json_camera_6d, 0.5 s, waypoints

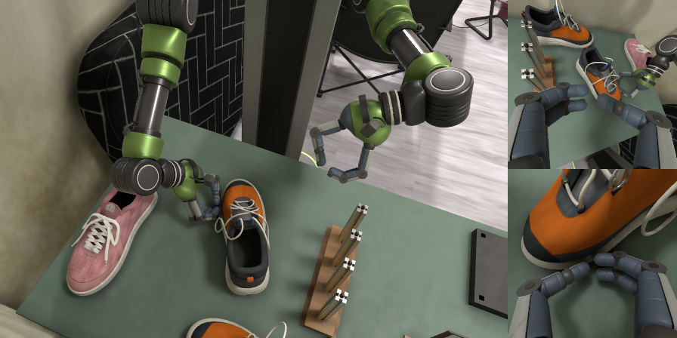R -90 96 861, 52 62 59, -31 78 -54, 6, tips 0 -12 129, 12 11 130, -12 11 131. L 130 3 661, -59 74 32, -76 -64 10, 12, tips 0 15 129, 12 -14 130, -12 -14 131. Base. Camera 790, 4 -56 -83
{"right": {"position": [-0.090, 0.096, 0.861], "rotation": [0.795, -0.096, -0.599, -0.312, 0.781, -0.540], "gripper": 0.006, "thumb": [0.000, -0.012, 0.129], "index": [0.012, 0.011, 0.130], "middle": [-0.012, 0.011, 0.131]}, "left": {"position": [0.130, 0.003, 0.661], "rotation": [-0.276, 0.184, -0.943, -0.760, -0.643, 0.097], "gripper": 0.012, "thumb": [0.000, 0.015, 0.129], "index": [0.012, -0.014, 0.130], "middle": [-0.012, -0.014, 0.131]}, "base": [0.000, 0.000, 0.000]}

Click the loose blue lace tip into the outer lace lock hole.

{"right": {"position": [-0.062, 0.096, 0.863], "rotation": [0.794, -0.097, -0.600, -0.312, 0.782, -0.540], "gripper": 0.006, "thumb": [0.000, -0.012, 0.129], "index": [0.012, 0.011, 0.130], "middle": [-0.012, 0.011, 0.130]}, "left": {"position": [0.130, 0.004, 0.661], "rotation": [-0.276, 0.184, -0.943, -0.759, -0.643, 0.097], "gripper": 0.012, "thumb": [0.000, 0.015, 0.129], "index": [0.012, -0.014, 0.130], "middle": [-0.012, -0.014, 0.131]}, "base": [0.000, 0.000, 0.000]}
